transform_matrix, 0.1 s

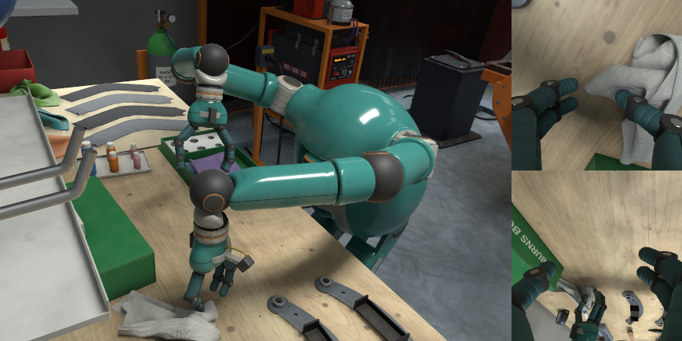R 519 -31 158, 24 24 -94, -93 33 -15, 89, tips 0 -54 145, 12 53 147, -12 53 147. L 660 222 38, 0 1 -100, 94 34 1, 40, tips 0 29 145, 12 -28 147, -12 -28 146. Base. Camera 978 697 654, -56 -66 -51, -79 61 7
right matrix: -0.270 -0.933 0.236 0.519 -0.913 0.326 0.244 -0.031 -0.305 -0.149 -0.941 0.158; gripper: 0.089; thumb: 0.000 -0.054 0.145; index: 0.012 0.053 0.147; middle: -0.012 0.053 0.147
left matrix: -0.345 0.939 0.004 0.660 0.939 0.345 0.013 0.222 0.011 0.008 -1.000 0.038; gripper: 0.040; thumb: 0.000 0.029 0.145; index: 0.012 -0.028 0.147; middle: -0.012 -0.028 0.146
base: 0.000 0.000 0.000

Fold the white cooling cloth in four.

right gripper: 0.090; index: 0.012 0.053 0.146
left matrix: -0.345 0.939 0.003 0.660 0.939 0.345 0.013 0.222 0.011 0.008 -1.000 0.029; thumb: 0.000 0.029 0.146; index: 0.012 -0.028 0.146
